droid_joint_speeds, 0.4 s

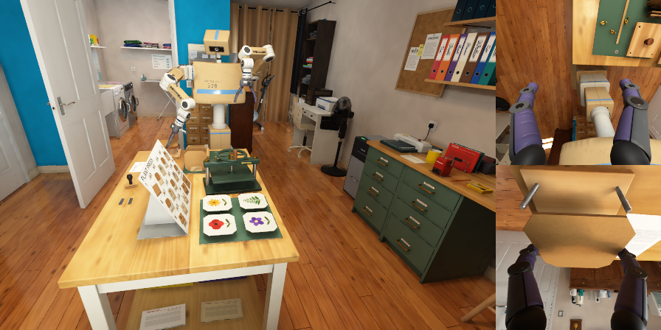R joints 84 24 -124 78 -80 -13 154, 385 -407 897, -4 -50 -87, 100 -9 0, 126, tips 0 -71 147, 0 71 147. L joints 124 10 -104 90 -83 33 -102, 389 128 1183, 0 0 -100, 0 -100 0, 126, tips 0 75 146, 0 -74 147. Torso joints 615. Base. Camera 2026 -308 1464, -87 25 -41, 26 97 5

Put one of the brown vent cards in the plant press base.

[-0.03, 0.04, 0.03, 0.01, 0.05, 0.01, -0.02, 0.12, 0.000, 0.000, 0.000, 0.000, 0.000, 0.000, 0.00, 0.00, 0.00, 0.00, 0.00, 0.00, 0.00, 0.00, 0.000, 0.000, 0.000, 0.000, 0.000, 0.000, 0.000, 0.000, 0.000, 0.000]
